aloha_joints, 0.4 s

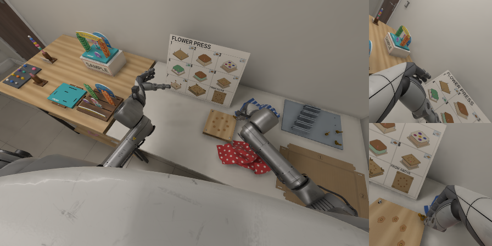R joints 10 32 -41 110 1 -67 72, 565 -191 57, 8 23 -97, 97 -26 2, 0, tips 17 41 135, 18 59 135, 7 48 72, -11 45 64. L joints -7 21 -23 123 -26 -41 129, 571 214 249, 74 -63 -23, -62 -77 10, 104, tips 9 10 133, 25 -112 135, 6 -113 135, -11 -113 131. Torso joints 855. Base. Camera 117 13 735, 46 9 -88, 19 -98 0
[-0.131, 0.361, -0.405, 2.150, -0.454, -0.718, 2.246, 1.00, 0.009, 0.010, 0.133, 0.025, -0.112, 0.135, 0.006, -0.113, 0.135, -0.011, -0.113, 0.131, 0.179, 0.554, -0.711, 1.920, 0.013, -1.173, 1.260, 0.00, 0.017, 0.041, 0.135, 0.018, 0.059, 0.135, 0.007, 0.048, 0.072, -0.011, 0.045, 0.064, 0.855, 0.000, 0.000, 0.000]

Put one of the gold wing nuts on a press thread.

[-0.130, 0.361, -0.405, 2.151, -0.454, -0.719, 2.246, 1.00, 0.009, 0.010, 0.133, 0.025, -0.112, 0.135, 0.006, -0.113, 0.135, -0.011, -0.113, 0.131, 0.308, 0.673, -0.748, 2.042, 0.109, -1.423, 1.123, 0.04, 0.016, 0.035, 0.135, 0.017, 0.066, 0.136, 0.007, 0.048, 0.074, -0.011, 0.044, 0.068, 0.855, 0.000, 0.000, 0.000]
